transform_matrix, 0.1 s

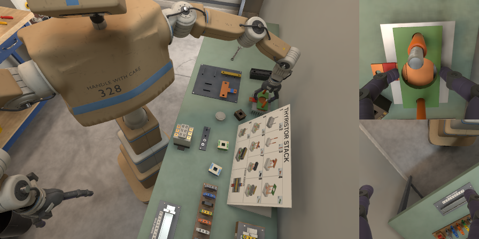R 313 -352 290, 0 0 -100, 0 100 0, 126, tips 0 -74 146, 0 74 147. L 304 651 58, 0 0 -100, 78 63 0, 54, tips 0 36 146, 0 -35 146. Base. Camera 567 -106 918, -43 29 -86, 57 82 -1
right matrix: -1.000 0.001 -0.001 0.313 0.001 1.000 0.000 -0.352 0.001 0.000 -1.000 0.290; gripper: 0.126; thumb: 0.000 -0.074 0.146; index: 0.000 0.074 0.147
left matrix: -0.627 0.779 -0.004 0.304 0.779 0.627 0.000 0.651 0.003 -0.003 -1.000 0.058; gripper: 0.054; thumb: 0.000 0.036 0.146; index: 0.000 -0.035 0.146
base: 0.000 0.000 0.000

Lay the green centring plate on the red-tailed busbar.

right matrix: -1.000 0.001 -0.001 0.314 0.001 1.000 0.001 -0.352 0.001 0.001 -1.000 0.290
left matrix: -0.627 0.779 -0.004 0.305 0.779 0.627 0.001 0.652 0.003 -0.002 -1.000 0.058; gripper: 0.039; thumb: 0.000 0.031 0.145; index: 0.000 -0.027 0.145
